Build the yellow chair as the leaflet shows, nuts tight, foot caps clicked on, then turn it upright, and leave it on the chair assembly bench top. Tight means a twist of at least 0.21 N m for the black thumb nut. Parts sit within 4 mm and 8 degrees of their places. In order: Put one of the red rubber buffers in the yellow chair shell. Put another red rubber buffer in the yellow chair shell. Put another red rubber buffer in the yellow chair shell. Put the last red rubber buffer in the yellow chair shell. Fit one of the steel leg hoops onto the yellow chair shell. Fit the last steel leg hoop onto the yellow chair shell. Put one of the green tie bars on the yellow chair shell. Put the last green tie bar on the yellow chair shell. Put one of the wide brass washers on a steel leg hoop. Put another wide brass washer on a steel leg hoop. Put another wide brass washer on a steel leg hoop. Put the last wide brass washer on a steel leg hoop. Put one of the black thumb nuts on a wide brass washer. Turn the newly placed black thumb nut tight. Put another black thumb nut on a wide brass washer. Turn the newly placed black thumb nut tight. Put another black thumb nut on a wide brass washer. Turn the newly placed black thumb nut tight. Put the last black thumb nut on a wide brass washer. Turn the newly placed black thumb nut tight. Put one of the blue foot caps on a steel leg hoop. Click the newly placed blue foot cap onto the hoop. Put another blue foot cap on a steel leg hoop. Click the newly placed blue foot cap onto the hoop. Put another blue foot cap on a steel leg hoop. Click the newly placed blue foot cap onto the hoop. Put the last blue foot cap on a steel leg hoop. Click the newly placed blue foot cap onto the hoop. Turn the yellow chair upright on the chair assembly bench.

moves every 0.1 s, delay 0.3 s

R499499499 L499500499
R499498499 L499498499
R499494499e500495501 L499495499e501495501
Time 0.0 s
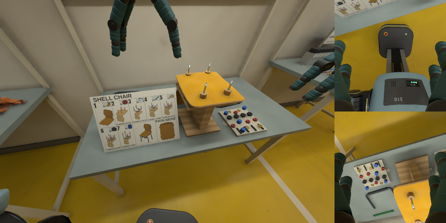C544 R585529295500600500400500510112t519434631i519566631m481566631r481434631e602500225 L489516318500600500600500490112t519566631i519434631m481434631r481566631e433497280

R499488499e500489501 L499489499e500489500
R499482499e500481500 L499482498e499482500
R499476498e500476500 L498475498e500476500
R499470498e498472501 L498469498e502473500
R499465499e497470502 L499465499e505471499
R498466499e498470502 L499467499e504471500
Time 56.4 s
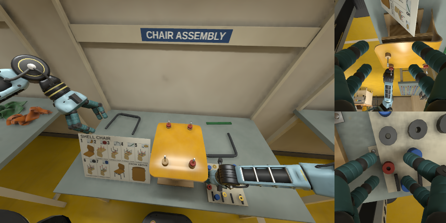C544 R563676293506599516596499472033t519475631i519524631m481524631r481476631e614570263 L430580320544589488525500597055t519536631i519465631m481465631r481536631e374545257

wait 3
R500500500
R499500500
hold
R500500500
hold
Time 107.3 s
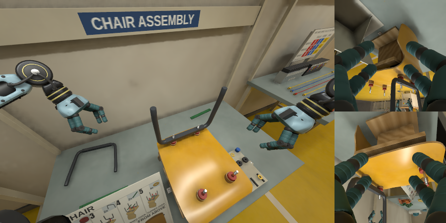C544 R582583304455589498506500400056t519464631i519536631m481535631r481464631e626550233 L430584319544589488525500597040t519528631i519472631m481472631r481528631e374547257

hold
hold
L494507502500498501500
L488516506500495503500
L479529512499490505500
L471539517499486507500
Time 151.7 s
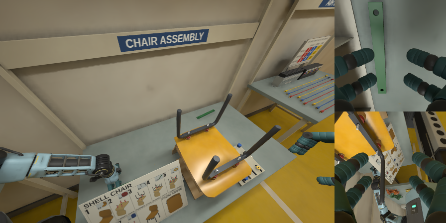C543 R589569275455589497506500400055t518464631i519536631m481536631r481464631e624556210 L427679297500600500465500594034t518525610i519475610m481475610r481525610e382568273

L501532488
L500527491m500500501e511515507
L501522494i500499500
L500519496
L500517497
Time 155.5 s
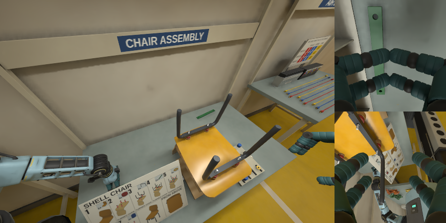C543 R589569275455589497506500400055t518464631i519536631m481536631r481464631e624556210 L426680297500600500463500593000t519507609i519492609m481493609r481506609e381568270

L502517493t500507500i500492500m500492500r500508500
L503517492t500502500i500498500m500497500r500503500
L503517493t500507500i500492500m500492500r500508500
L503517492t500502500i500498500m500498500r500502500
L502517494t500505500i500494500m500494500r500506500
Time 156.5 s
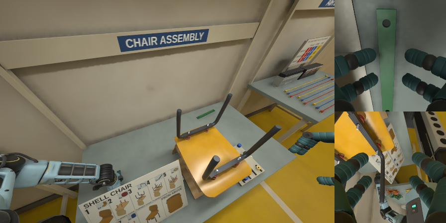C543 R589569275455589497506500400055t518464631i519536631m481536631r481464631e624556210 L427693292500600499463500593031t519524609i519476610m481476610r481524610e386577273

L501514498e508508505
Le505504504
L500503499
Lt500498500i500502500m500502500r500498500
Lt500495500i500504500m500505500r500495500
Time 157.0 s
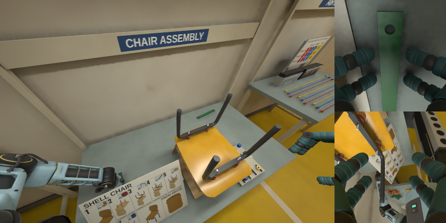C544 R589569275455589497506500400055t518464631i519536631m481536631r481464631e624556210 L428700291500600499463500593033t519524609i519475610m481475610r481525610e389581275

Lt500495500i500504500
Lt500495500i500505500m500505500r500495500
Lt500495500i500505500m500505500r500495500
Lt500495500i500505500m500505500r500495500
Lt500499499i500501499m500501499r500499499
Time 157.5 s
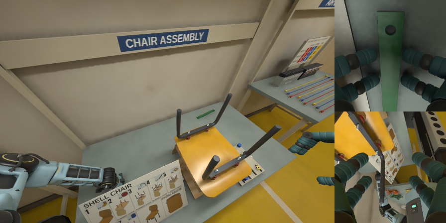C543 R589569275455589497506500400055t518464631i519536631m481536631r481464631e624556210 L428701291500600500463500593024t519520609i519479609m481479609r481521609e389582275

Lt500494495i500510493m500510493r500491493
Lt500489491i500518486m500517486r500483487
Lt500486488i500521482m500521482r500480483
Lt500487490i500520484m500519484r500481485
Lt500490493i500516488m500516488r500484488
Lt500489492i500517487r500484487
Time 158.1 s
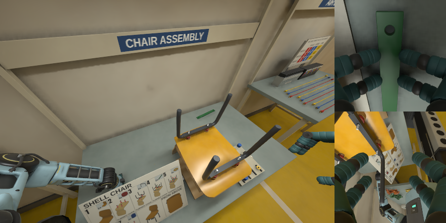C543 R589569276455589497506500400055t518464631i519536631m481536631r481464631e624556210 L428701291500600499463500593017t519516608i519483608m481483608r481516608e390582276

Lm500517487
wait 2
L499499499
L499496499
L499492500
L499488500
L499482502
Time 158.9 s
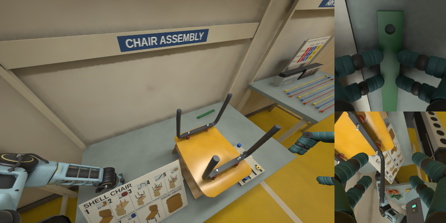C543 R589569276455589497506500400055t518464631i519536631m481536631r481464631e624556210 L428700291500600499463500593013t519514607i519485607m481485607r481515607e389581276

L498476504
L496471507
L495469510i500517485m500517484
L495468510
L495468511
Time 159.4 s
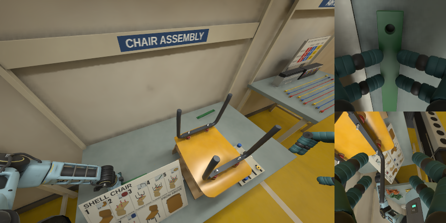C543 R589569275455589497506500400055t518464631i519536631m481536631r481464631e624556210 L427694292499600500463500593013t519514607i519485608m481485608r481514607e387578274

L495470510
L495474509
L497482506
hold
L499496500
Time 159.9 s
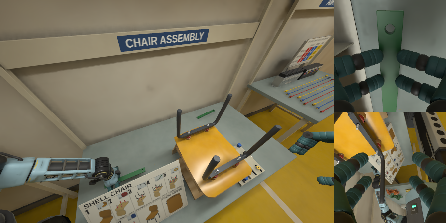C544 R589569275455589497506500400055t518464631i519536631m481536631r481464631e624556210 L426682296500600500463500593013t519514607i519485608m481485608r481514607e382571271

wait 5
L501500499
hold
hold
hold
L500490501501499500500
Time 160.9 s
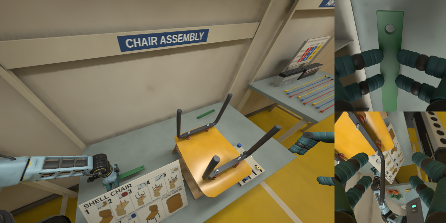C544 R589569275455589497506500400055t518464631i519536631m481536631r481464631e624556210 L425678297500600499463500593013t519514607i519485608m481485608r481514607e380568269

L500479504501498500500e495489495
L499462510502496501500e492482491
L499449514502496502500
L499439517502495503500
L500433518501496503500
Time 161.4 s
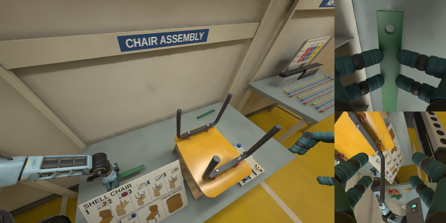C544 R589569275455589497506500400055t518464631i519536631m481536631r481464631e624556210 L425675298499600500462499592013t519514607i519485608m481485608r481514607e380568268

L500430519
L499429519500498501500t500490493m500518483r500484487
L499429519499499500500
L499429520499500499500
L499428520499501498500
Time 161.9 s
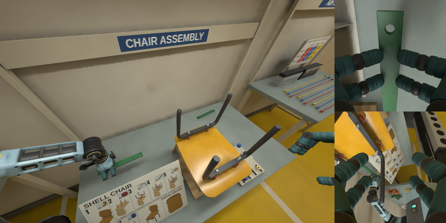C543 R589569275455589497506500400055t518464631i519536631m481536631r481464631e624556210 L425653304496600502457496590013t519514607i519485608m481485608r481514607e376559262

L499428520498503498500
L499430519498504498500
L499434518498505498500
L500444515499505498500
L500456511499504498500
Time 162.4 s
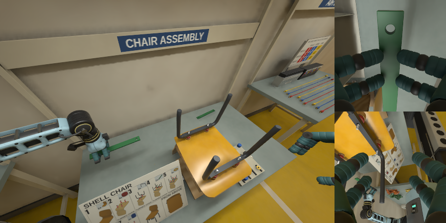C543 R589569275455589497506500400055t518464631i519536631m481536631r481464631e624556210 L425623313498600502458497590013t519515607i519485607m481485607r481515607e374554258

L500472507
L499485503
hold
hold
hold
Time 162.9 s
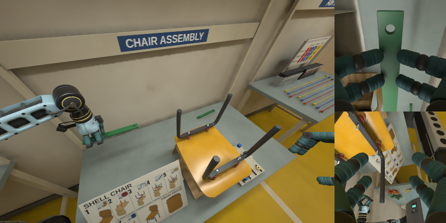C544 R589569275455589497506500400055t518464631i519536631m481536631r481464631e624556210 L425605318500600500462500593013t519515607i519485607m481485607r481515607e375551260

hold
B499495504
B497487510
B496477519
B494467526
B493458533
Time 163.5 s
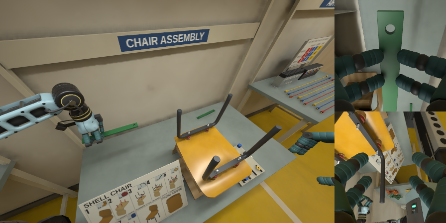C544 R589569275455589497506500400055t518464631i519536631m481536631r481464631e624556209 L425604319500600500462500593013t519515607i519485607m481485607r481515607e375551261

B491451538
B491445544
B490439548
B490435551
B490433553
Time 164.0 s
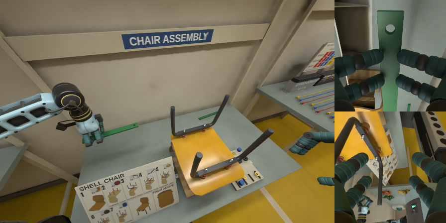C544 R589569275455589497506500400055t518464631i519536631m481536631r481464631e621556209 L425603319500600500462500593013t519515607i519485607m481485607r481515607e373551264

B490433553
B490434553
B490436551
Lm500518481 B490440548
B491445543
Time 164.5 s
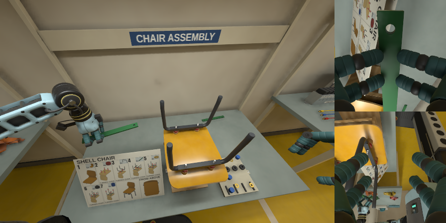C543 R589569276455589497506500400055t518464631i519536631m481536631r481464631e620556209 L425603319500600500462500593013t519515607i519485607m481485607r481515607e372551265

B492452538
B493460532
B494469525
B496478517
B498488509
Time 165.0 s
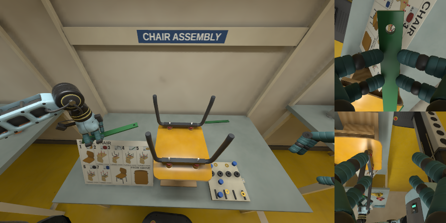C543 R589569276455589497506500400055t518464631i519536631m481536631r481464631e623556211 L425603319500600500462500593013t519515607i519485607m481485607r481515607e374551261

hold
hold
hold
hold
hold
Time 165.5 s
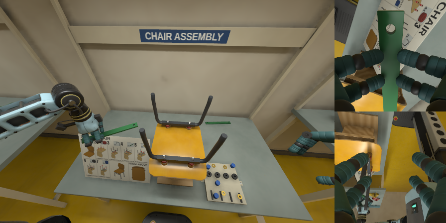C543 R588569276455589497506500400055t518464631i519536631m481536631r481464631e623556210 L424603319500600500462500593013t519515607i519485607m481486607r481515608e374551261

hold
Li500516487m500517483r500483485
hold
hold
L502493503500509500500
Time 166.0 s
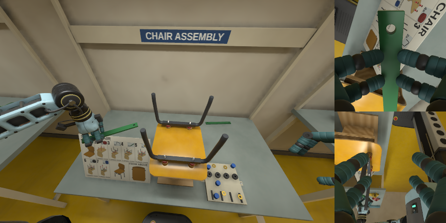C543 R589569275455589497506500400055t518464631i519536631m481536631r481464631e624556210 L425603319500600500462500593013t519515607i519486607m481486607r481515608e375551261

L507487508500519500500
L517481515500534500500
L527481521500545500500
L543491523500549500500
L556504522501546499500
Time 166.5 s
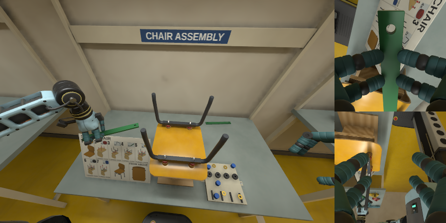C543 R589569275455589497506500400055t518464631i519536631m481536631r481464631e624556210 L426601320500600500473500596013t519515607i519486607m481486607r481515608e375551262

L567515516501537499500e534499551
L572519509501527499500
L576515501501518499500
L577510495501510499500
L578505491501505499500t500489492i500516489r500482484
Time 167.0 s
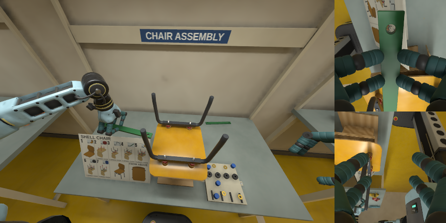C544 R589569275455589497506500400055t518464631i519536631m481536631r481464631e624556210 L445601328500600499532501595013t519515607i519486607m481486607r481515608e384550279

L578502488
L578500488500503499500
L576499489500508499500
L566499495500523499500
L554500502500540499500
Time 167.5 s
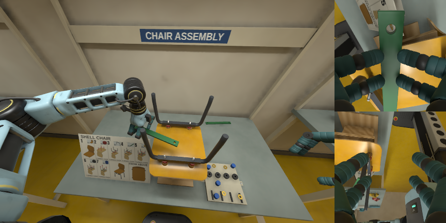C544 R589569275455589497506500400055t518464631i519536631m481536631r481464631e624556210 L472604327499600500544500590013t519515608i519486607m481486607r481515608e402550296

L539500509500553498500
L528502515500560498500
L521506523500562499500
L517510529501560500500
L513512530501551501500
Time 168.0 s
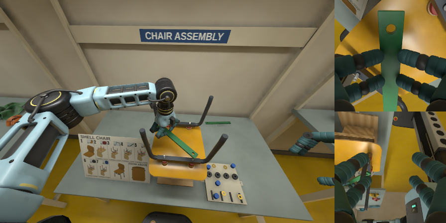C544 R588569275455589497506500400055t518464631i519536631m481536631r481464631e623556210 L498604326499600499578501563013t519515608i519486607m481486607r481515608e423551306

L510511525501539501500
L505507517501524501500
L501503508501512500500
hold
hold
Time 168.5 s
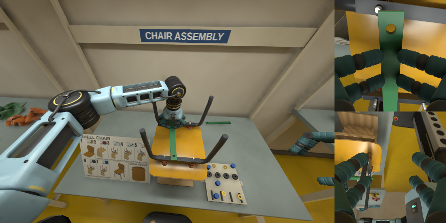C544 R588569275455589497506500400055t518464631i519536631m481536631r481464631e623556209 L505608336498600499600502500013t519515608i519486607m481486607r481515608e435552307

hold
hold
Lt500488491i500515489m500517484r500482483
hold
L498499499
hold
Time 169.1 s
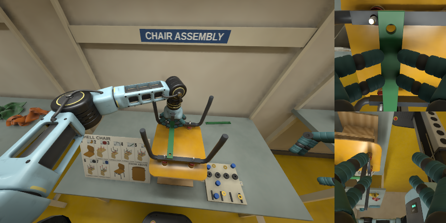C544 R588569275455589497506500400055t518464631i519536631m481536631r481464631e623556210 L505609338498600501599502490013t519515608i519486607m481486607r481515608e436553307

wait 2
L490500501500500499500
L482502502500500498500
L480504503
L483506502499500498500
L490506500
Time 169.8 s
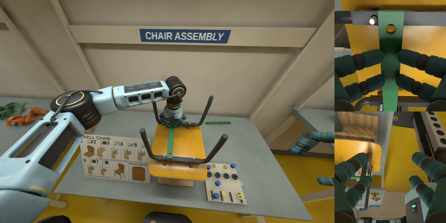C544 R588569275455589497506500400055t518464631i519536631m481536631r481464631e623556210 L505609338498600501599502490013t519515608i519486607m481486607r481515608e435553307

L496506499
L499506499
L499506499
L499507499
L498506499
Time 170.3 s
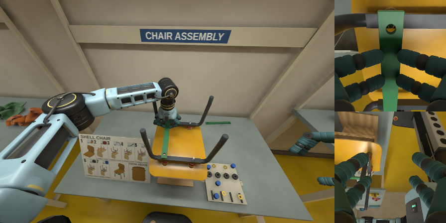C544 R589569275455589497506500400055t518464631i519536631m481536631r481464631e624556209 L500611339500600500599500490013t519515608i519486607m481486607r481515608e430554307

L498505499
hold
hold
L499499499i500515490m500517485r500482482
hold
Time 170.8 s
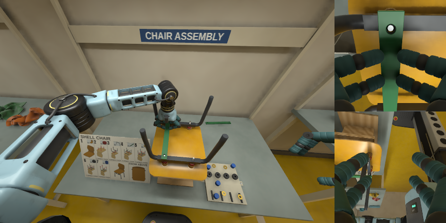C544 R588569275455589497506500400055t518464631i519536631m481536631r481464631e623556210 L500614339500600500599500490013t519515608i519486607m481486607r481515608e430555307

hold
L499503499
L499507499
L499510499i500517487m500518482r500483484
L498509499
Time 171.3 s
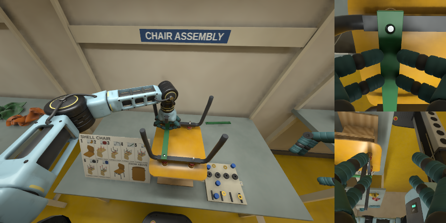C544 R588569275455589497506500400055t518464631i519536631m481536631r481464631e623556210 L500614339500600500599500490013t519514607i519485608m481485608r481515607e430555307

L498506499
hold
hold
Lt500492495i500514490m500515487r500487490
Lt500497498i500505497m500506496r500495497
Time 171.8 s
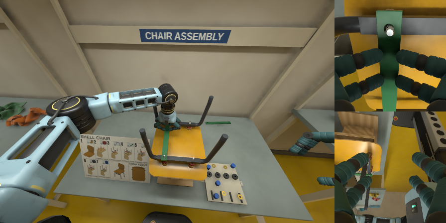C544 R588569275455589497506500400055t518464631i519536631m481536631r481464631e623556210 L500617339500600500599500490013t519514606i519484609m481485608r481514606e430557307

Lt500501500i500499500m500499500r500501500
Lt500503500i500496500m500496500r500503500
Lt500505500i500494500m500494500r500505500
Lt500509502i500489501m500490501r500509502
Lt500508502i500492501m500493501r500508503
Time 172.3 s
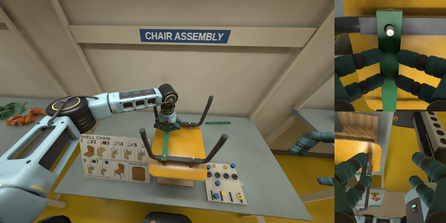C544 R588569275455589497506500400055t518464631i519536631m481536631r481464631e623556210 L500617340500600500599500490013t519514606i519484609m481485608r481514606e430557307

Li500496500
Lt500503501i500499500r500503501
Lt500501501r500502501
hold
hold
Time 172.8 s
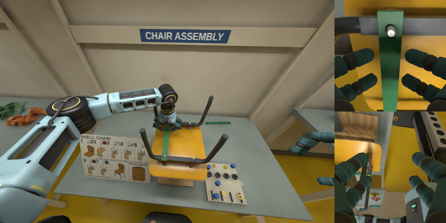C544 R588569275455589497506500400055t518464631i519536631m481536631r481464631e623556210 L500618340500600500599500490032t519523608i519475609m481476609r481523609e430557307

hold
Rt500498500i500502500m500502500r500498500
Rt500491502i500509502m500509502r500491502
Rt500481502i500520502m500520502r500480502
Rt500475500i500525500m500525500r500474500
Rt500480498i500522498m500522498r500478498
Ri500513498
hold
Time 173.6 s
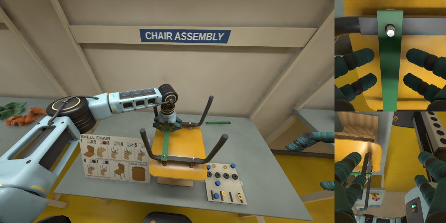C544 R588569275455589497506500400082t518450633i519549633m481549633r481451634e623556210 L500618340500600500599500490034t519525609i519475609m481475609r481525610e430557307

hold
Rt500499500
R502504500500502500500t500505500i500495500m500495500r500505500 L499495499
R508512501499504501500t500505500 L499485499
R518525504498508502500t500511500i500489500m500488500r500511500 L498473493501495500500
R529538507497513503500t500511500i500489500m500488500r500510500 L497462484501487500500e491480499
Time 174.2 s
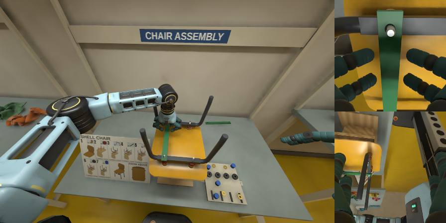C544 R588569275455589497506500400112t518434631i519566631m481566631r481434631e623556210 L500618340500600500599500490034t519525609i519475609m481475609r481525610e430557307

R537548509497517503500t500511500i500489500m500489500r500510500 L494459471500474500500
R542555511497519502500t500510499i500490499m500489499r500510499 L490463458500460500500
R545558511496520500500t500511493i500490496m500489493r500510498 L477472457499451500500
R545560511496520498500t500512487i500489490m500488488r500510492e499500498 L460482465499448500500
R545561512495520495500t500516483i500483483m500483483r500514485e501501503 L444489481499451500500
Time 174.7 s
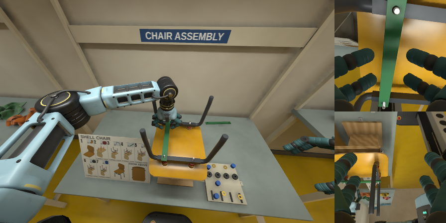C544 R598581278451587501492496400084t518451631i519551632m481550631r481448632e622557205 L499606334500600501600500506034t519525610i519475609m481475609r481525610e428552307

R545561512495520493500t500513486i500485484m500486485r500515483 L433495494498456500500
R545560513495519490500t500507492i500489487m500490489r500512486 L428498502498461500500t500501501i500499501m500499501
R545560512495518488500t500503497i500496495m500497496r500506494 L426498505498464500500
R545560512495516486500t500501498i500498497m500498498r500503496 L428493503496468498500t500509507i500491507m500491507r500509507
R545560512495515484500t500501500i500499500r500501500 L429484497492472494500m500491507
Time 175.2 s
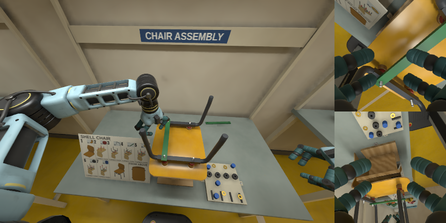C544 R616605283454588507466490407041t519472613i519530615m481529614r481469617e622557205 L482600325501600501576499565034t519525610i519475609m481475609r481525610e411549301

R545560513494514483500t500503499i500495498m500495498r500504498 L431476491489477488500t500507505i500492506m500492506r500509506
R545560513494512481500t500500499i500499499m500500499r500501498 L432470486488481483500t500503502
R544559514494510480500t500502499i500497499m500497499r500503499 L434468484489483479500
R543557513494508479500t500499500i500501500m500502500r500500499 L437468483491485477500r500501501
R539551512495506480500 L444471485493488477500
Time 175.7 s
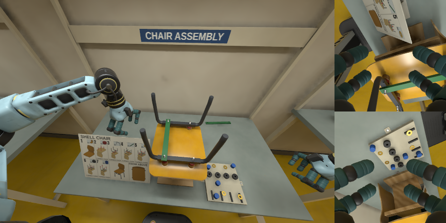C544 R633627288469595508447490416035t519475611i519526611m481525610r481473612e624555214 L457596326507600496546501589050t519534617i519467616m481467616r481533616e389549286

R532542510496504483500i500502500 L454476487496491480500
R523530507498503487500r500499500 L467483491497494485500
L481490494
L491495497499498496500
R502502500500500498500
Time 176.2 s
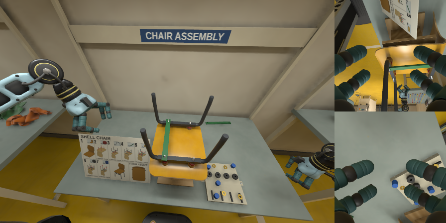C544 R650649293493600501437496423034t519475610i519525610m481526610r481475610e626556231 L435584320537592488529501596053t519535617i519465618m481465618r481535618e376550263

R500500500
hold
hold
B501495506
B504487517
B508476531
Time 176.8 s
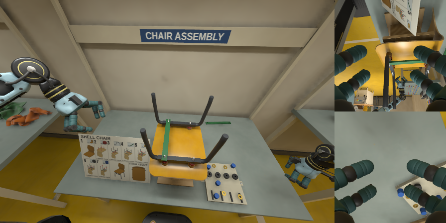C544 R653653294500600500436500423035t519475610i519526610m481526610r481474610e625557235 L430581319544589489525500597053t519535617i519465618m481465618r481535618e374550258

B511467543
B513459555
L504499499 B516452564
B519446571
B521442577
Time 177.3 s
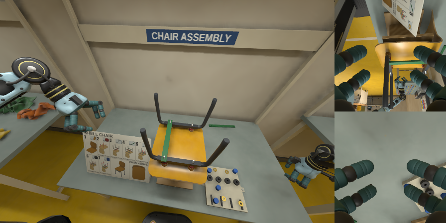C543 R654653294500600500436500423035t519475610i519526610m481526610r481474610e627557236 L431582320544589489525500597053t519535617i519465618m481465618r481535618e375550259

B522440581
B522439582
R500500500 B522440580
B521443576
B519447571
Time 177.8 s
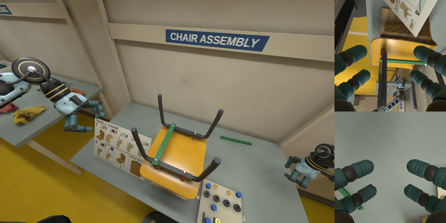C543 R653653294500600500436500423035t519475610i519526610m481526610r481474610e628557240 L430582319544589489525500597053t519535617i519465618m481465618r481535618e376550256

B516452564
B513459554
B510468543
B507477530
B504487518
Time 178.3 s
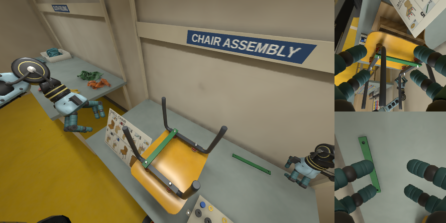C544 R653654294500600500436500423035t519475610i519526610m481526610r481474610e625557235 L430581319544589489525500597053t519535617i519465618m481465618r481535618e373550258

hold
hold
hold
hold
hold
